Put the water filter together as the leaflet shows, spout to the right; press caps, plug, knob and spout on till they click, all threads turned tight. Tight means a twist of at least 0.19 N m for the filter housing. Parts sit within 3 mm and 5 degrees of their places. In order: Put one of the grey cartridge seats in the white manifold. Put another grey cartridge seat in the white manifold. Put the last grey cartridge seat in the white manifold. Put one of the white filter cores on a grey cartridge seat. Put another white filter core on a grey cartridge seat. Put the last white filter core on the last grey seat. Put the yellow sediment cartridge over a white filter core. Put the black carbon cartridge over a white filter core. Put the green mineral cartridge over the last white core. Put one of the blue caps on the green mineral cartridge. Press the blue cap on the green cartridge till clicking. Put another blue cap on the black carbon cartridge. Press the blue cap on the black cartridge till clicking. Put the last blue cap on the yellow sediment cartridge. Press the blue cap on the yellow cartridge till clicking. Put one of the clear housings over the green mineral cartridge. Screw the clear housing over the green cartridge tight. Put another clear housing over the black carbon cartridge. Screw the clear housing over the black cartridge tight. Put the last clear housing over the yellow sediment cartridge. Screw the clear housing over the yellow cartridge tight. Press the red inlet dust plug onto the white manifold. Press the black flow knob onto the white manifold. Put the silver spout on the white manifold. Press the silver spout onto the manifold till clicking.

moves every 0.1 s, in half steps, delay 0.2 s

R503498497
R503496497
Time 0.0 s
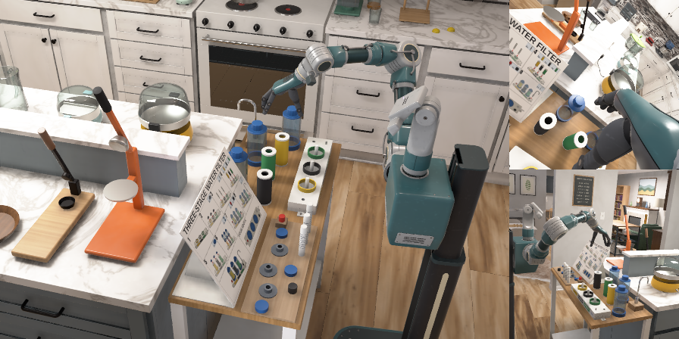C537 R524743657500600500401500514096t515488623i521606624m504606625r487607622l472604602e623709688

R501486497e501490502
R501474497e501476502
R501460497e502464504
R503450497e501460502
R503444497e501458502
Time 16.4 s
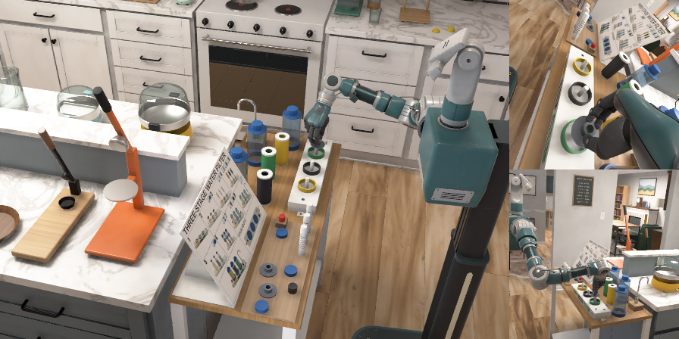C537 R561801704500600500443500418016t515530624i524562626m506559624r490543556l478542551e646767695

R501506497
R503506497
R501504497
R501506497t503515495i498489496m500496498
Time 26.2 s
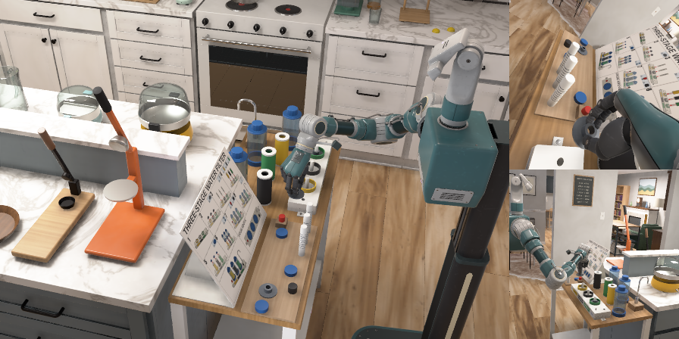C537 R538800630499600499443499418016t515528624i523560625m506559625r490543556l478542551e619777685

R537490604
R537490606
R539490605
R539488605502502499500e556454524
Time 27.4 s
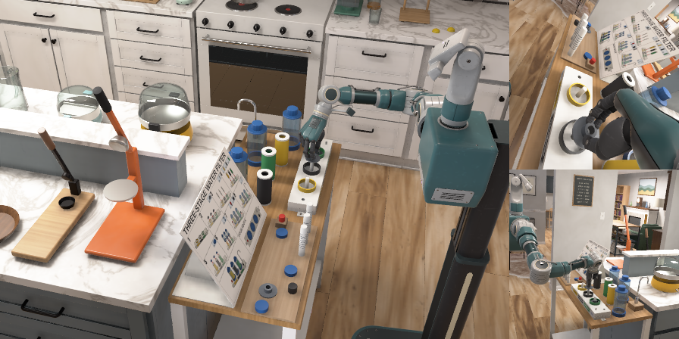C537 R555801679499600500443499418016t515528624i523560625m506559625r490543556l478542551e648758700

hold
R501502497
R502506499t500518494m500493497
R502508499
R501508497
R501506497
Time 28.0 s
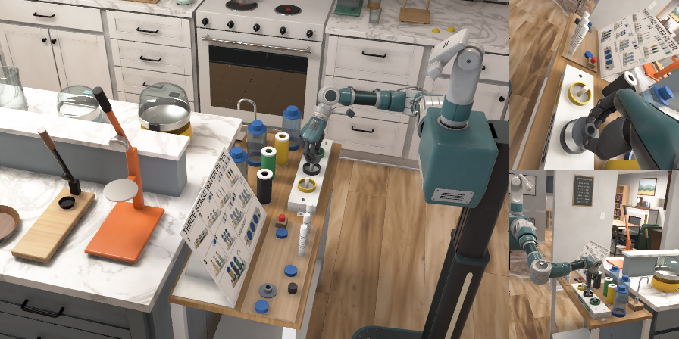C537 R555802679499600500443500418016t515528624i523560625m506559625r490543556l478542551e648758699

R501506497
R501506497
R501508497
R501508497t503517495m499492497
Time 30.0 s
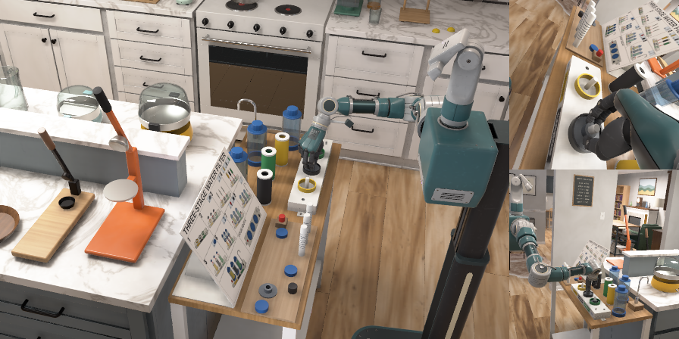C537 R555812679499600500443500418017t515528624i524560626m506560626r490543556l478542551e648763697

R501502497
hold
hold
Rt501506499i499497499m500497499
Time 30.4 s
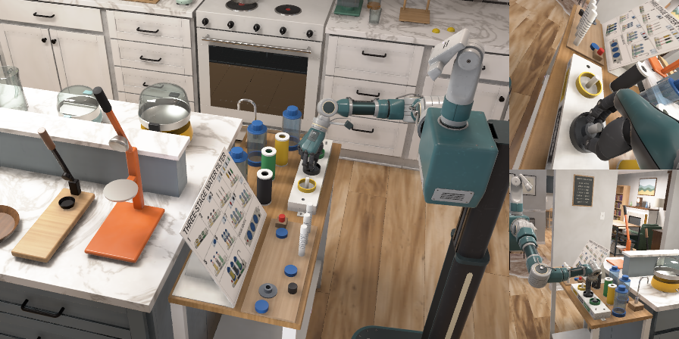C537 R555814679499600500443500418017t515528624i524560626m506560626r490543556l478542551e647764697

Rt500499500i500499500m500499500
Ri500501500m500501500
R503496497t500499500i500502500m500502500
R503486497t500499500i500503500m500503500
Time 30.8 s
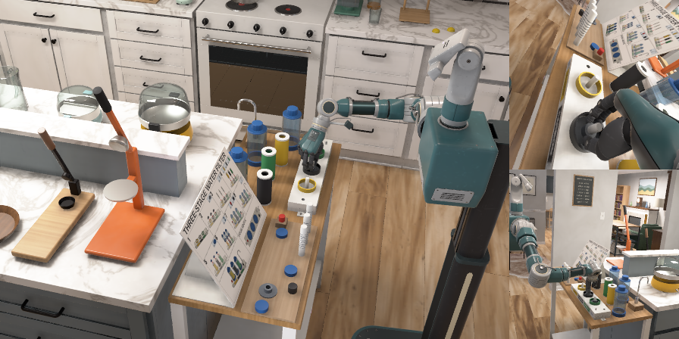C537 R555813679499600500443500418018t515527625i524561626m506560626r490543556l478542551e647764697

R501474497t500498500i500503500m500503500
R502458499t500493500i500509500m500511500r500498504l501498502
R501448497i500509500l500499503
R499442487t500497500r500498507l500498506
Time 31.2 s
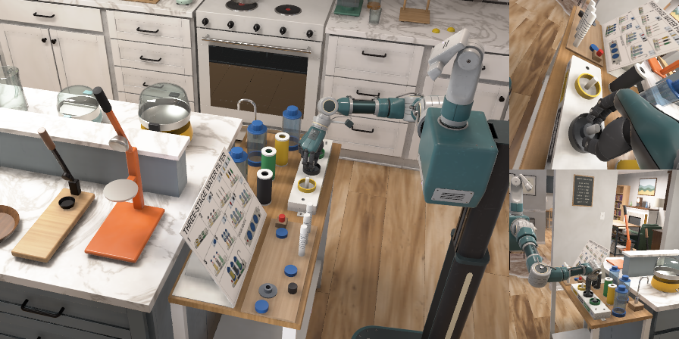C537 R555811679499600500443500418023t515525624i524564626m506563626r490543556l478542551e648763697

R492442473500502500500m500503499l500499504
R483454440500504500500m500501499r500499504l500500502
R475470408500506500500l501500502
R469482389500508500500r500500502
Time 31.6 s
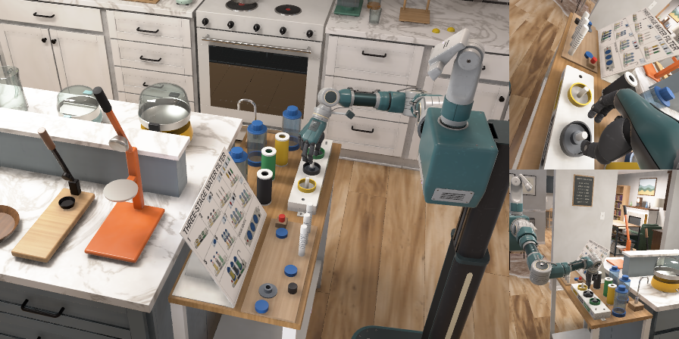C537 R554799676499600500442500419037t515520625i524573626m506573625r490540563l478539557e646758700

R468486387500508500500l500500502
R468490387498510501500
R468494387498510501500r500500501l500500501
R470496386498510501500
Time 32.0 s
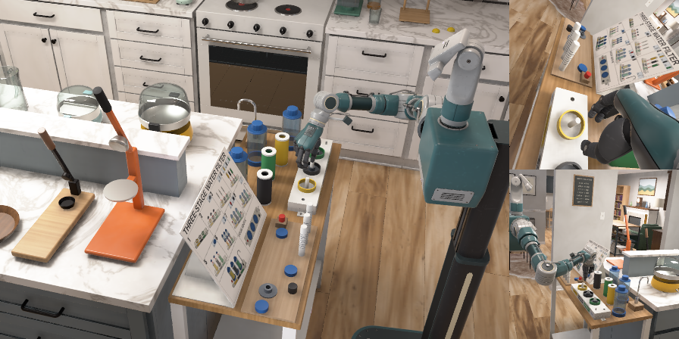C537 R548796657500600501438500421037t515521625i524573626m506573625r490540565l479539558e638762698

R470498386500508500500
R470498386500508500500
R468500387501508502500e428550435
R469500389499510503500e430548430
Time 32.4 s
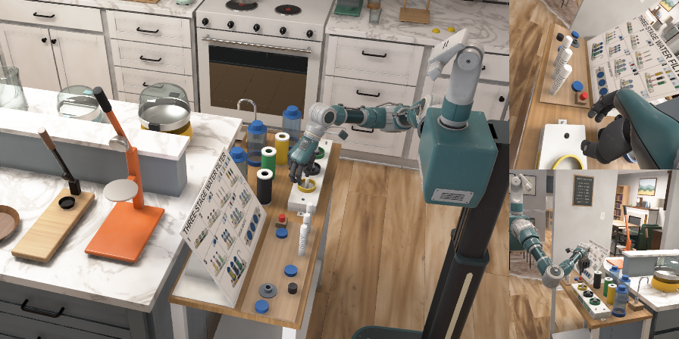C537 R542796635500600500433500426037t515521625i524573626m506573625r490540566l479539559e625772691

R469502389498510501500e431542427
R469504389500508500500e432534425
R468508387500508500500
R469514389501508502500
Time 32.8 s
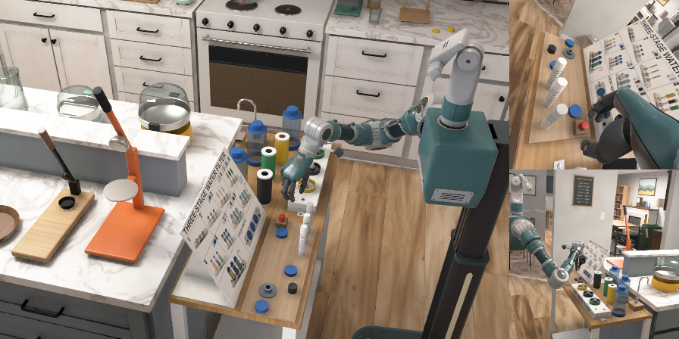C537 R535796613500600500428500430037t515521625i524573626m506573625r490540566l479539559e610781677

R470518391501510502500
R470520391501510502500
R471522388498508501500
R469524389498508501500
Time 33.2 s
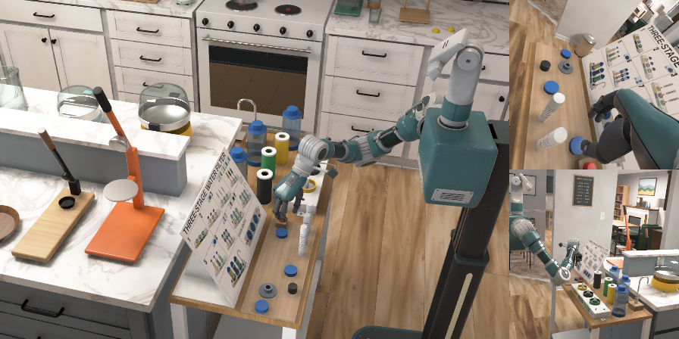C537 R527799589500600501424500435037t515521625i524573626m506573625r490540566l479539559e595787656

R470526391500508500500
R470526391501510502500
R470524391501510502500
R470524391499508503500
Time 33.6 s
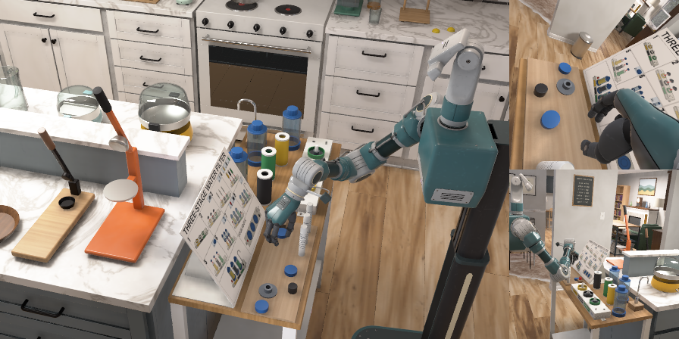C537 R521805567501600500420501440037t515521625i524573626m506573625r490540566l479539559e587788637

R471526395498508501500e460474428
R476534410498508501500e457464456
R480540434e459462476
R491540465e476476491
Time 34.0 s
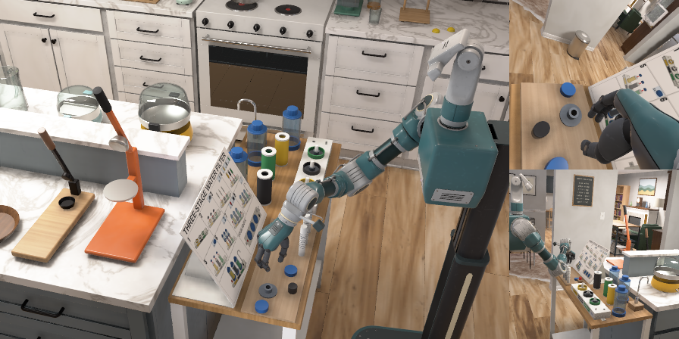C537 R515809548500600500417500444037t515521625i524573626m506573625r490540566l479539559e582786624

R497532488e490490502
R503518501498502501500e498498505
hold
R502500499
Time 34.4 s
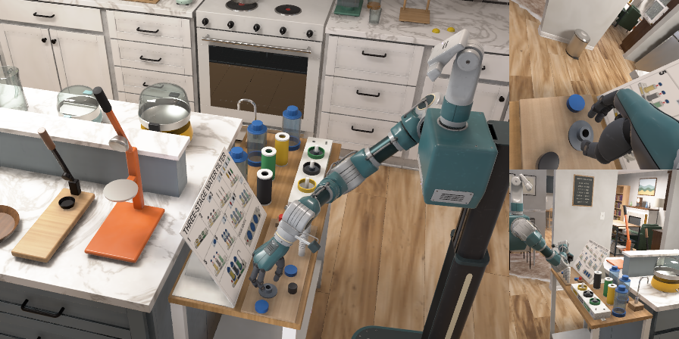C537 R512817539500600500416500446037t515521625i524573626m506573625r490540566l479539559e577781621

hold
hold
R502512499t500506500i500493500m500495500e497498503
R501522502e494496507
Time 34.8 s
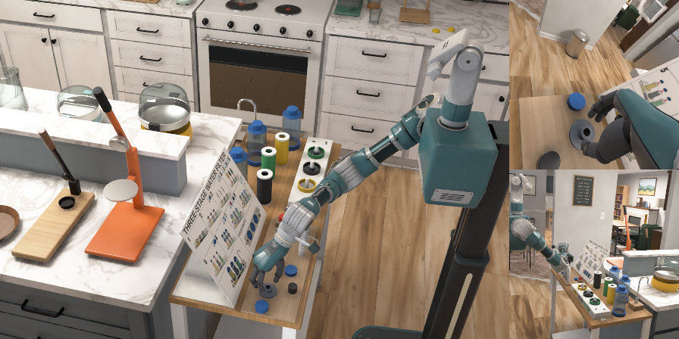C537 R512817539500600500415500447037t515521625i524573626m506573625r490540566l479539559e577781622

R501524502i500493499m500495500e492494508
R500518500t500505500i500493499m500495500e492492508
Rt500505500i500494500m500495500e492490506
Rt500505500m500495500
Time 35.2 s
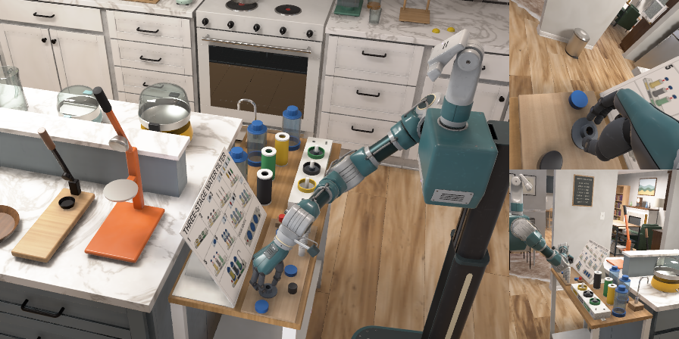C537 R512821539500600500415500447026t515526625i524566626m506569625r490540566l479539559e576780623

Rt500505500i500495500m500495500
Rt501503499i500498499m500499499
Rt501510497i499495498m500497498r500500498l500500499
Rt502517494i498493497m500494497r500500497l500500497
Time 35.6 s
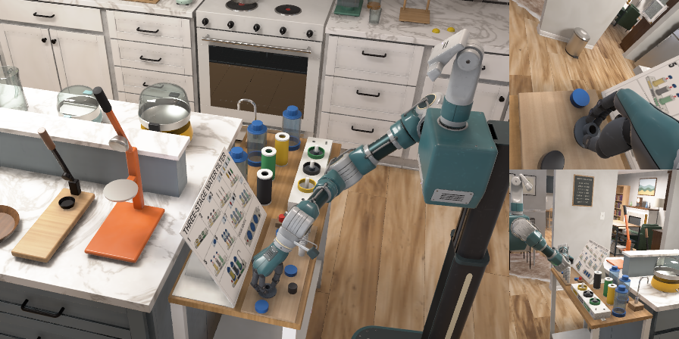C537 R512822539500600500415500447018t515529625i524561626m506564626r490540566l479539559e575779624

Rt502518494i498492497m499492497l501500497
R502492499i498491497r500500497e493492503
R503480501r500500497l501501498
R504468518501498502500t501516495l500500498
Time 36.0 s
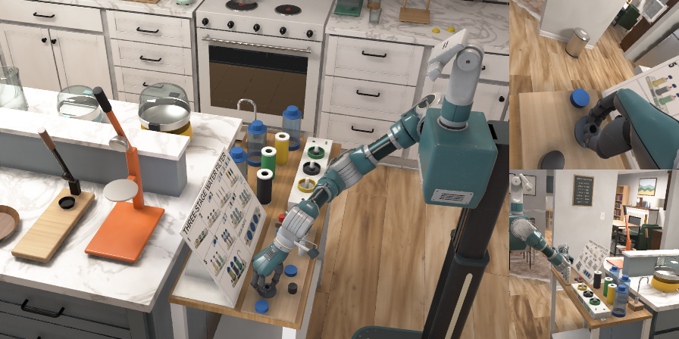C537 R512822539500600500415500447015t515532624i524560625m506564625r491540563l479539557e575779624

R508464549m500492497r499500497l500500498
R509466581500496500500l500500498
R512472604500496500500r500501497l500501498
R515478614502494499500
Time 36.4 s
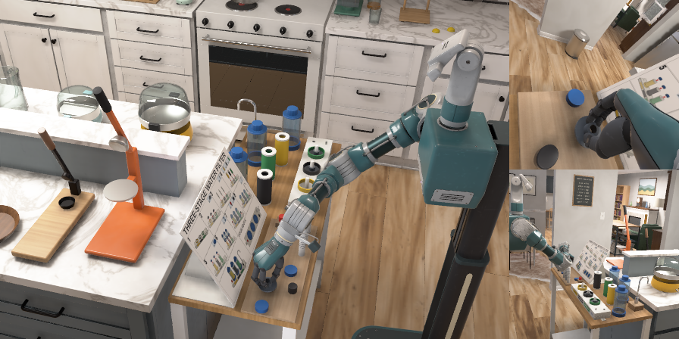C537 R513817543499600500416499446015t515532624i523560625m506564625r490540560l479540555e574778629

R515480615502494499500r500501498l500501498e524486605
R515480615499494498500
R513480614499494498500
R515480614502494499500r500501499l500501499
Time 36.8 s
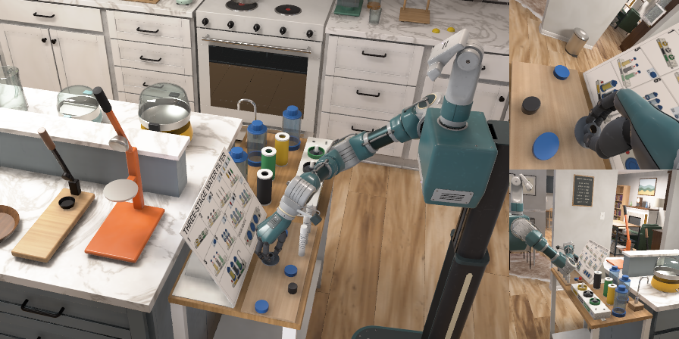C537 R515812565499600500418499443015t515532624i523560625m506564625r490541557l479541552e578777649

R518480612502494499500
R525480611500494500500
R531480611500494500500i499494498m500491497r499502499
R540478607
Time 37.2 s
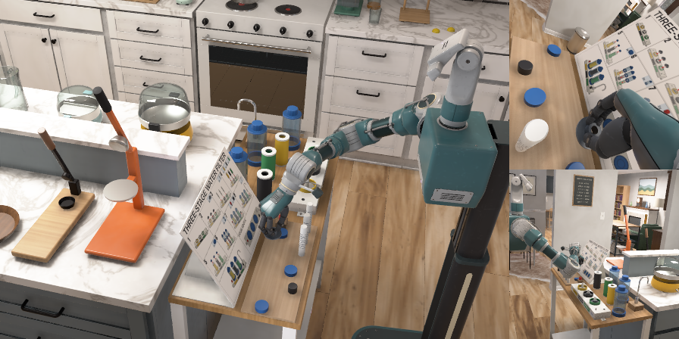C537 R518808589499600500420499440014t515532624i523558625m506564625r490542556l478542551e587772668

R547478604502494499500
R553480601501494497500e576446580
R556480602501494497500
R557478600500496500500
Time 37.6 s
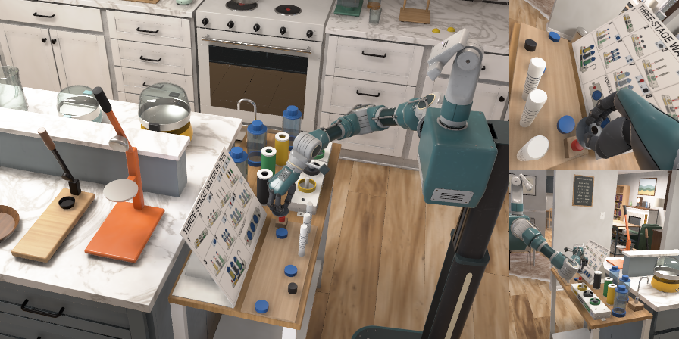C537 R526804611499600500422499437014t515532624i523558625m506564625r490543555l478542551e600765686

R558480599500494500500
R558480599500494500500
R558480599501494497500
R555488592501496497500
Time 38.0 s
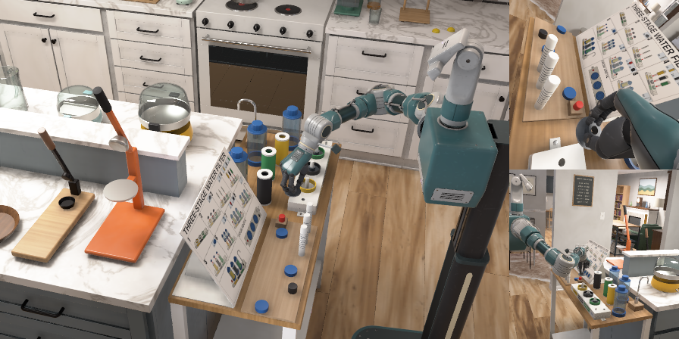C537 R537799631499600500425499434014t515532624i523558625m506564625r490543555l478542551e618753700

R546500576500496500500
R531516552t500515495i499495498m500490496
R515526524500498500500
R504524505
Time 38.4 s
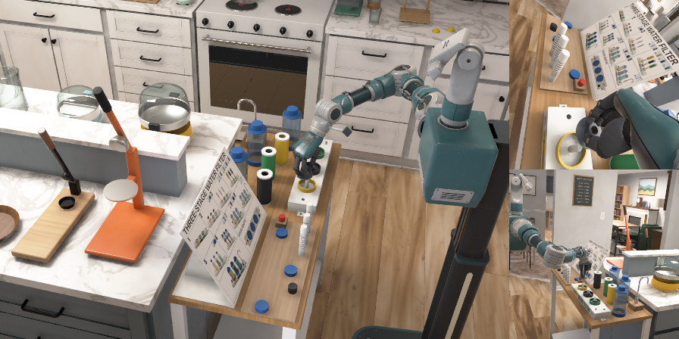C537 R548797650499600500427500432014t515532624i523558625m506564625r490543555l478542551e635738707

R503514497
hold
hold
hold
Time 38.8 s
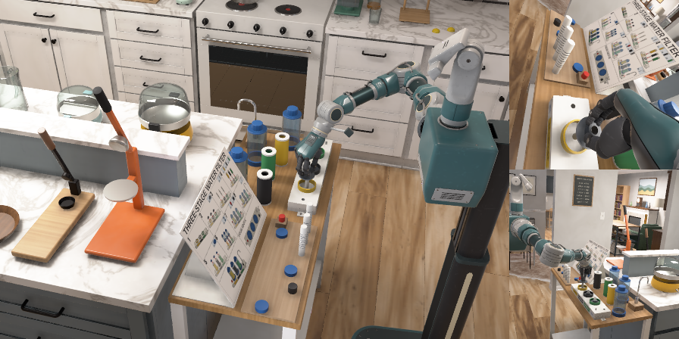C537 R549801653499600500428499431014t514532624i523558625m506564625r490543555l478542551e637736707

hold
R503502497
R505506496
R507508495
R505508496
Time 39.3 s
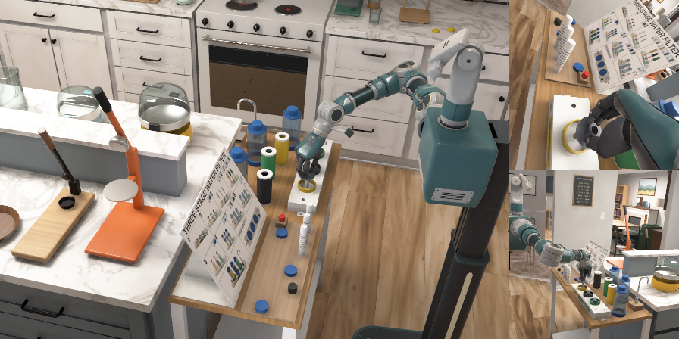C537 R550802653499600500428499431014t514532624i523558625m506564625r490543555l478542551e637736707

R503506497
R501506497
R501506497
R501506497
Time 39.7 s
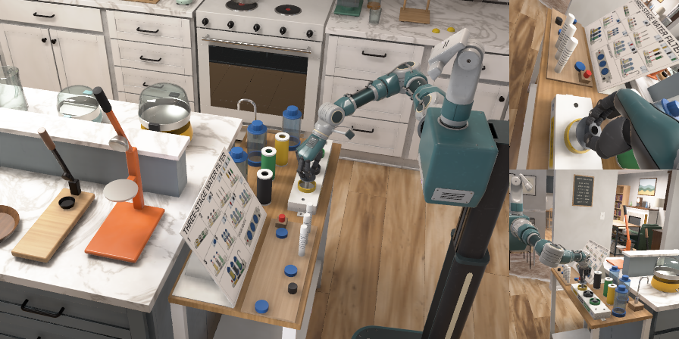C537 R550803653499600500428500431014t514532624i523558625m506564625r490543555l478542551e637736707

R503508497
R503510497
R501510497
R501510497
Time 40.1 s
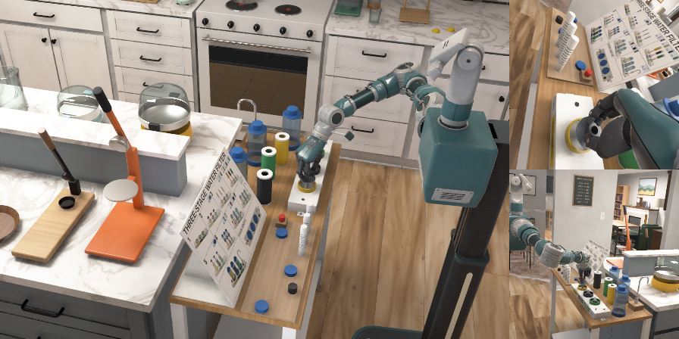C537 R550805653499600500428499431014t514532624i523558625m506564625r490543555l478542551e637737707

R503510497
R503510497
R503510497
R501510497
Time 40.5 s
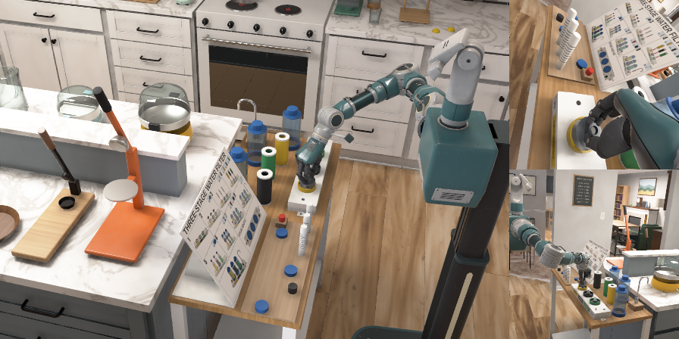C537 R550807653499600500428500431014t514532624i523558625m506564625r490543555l478542551e637738707

R501510497
R501510497
R504510498
R504510498
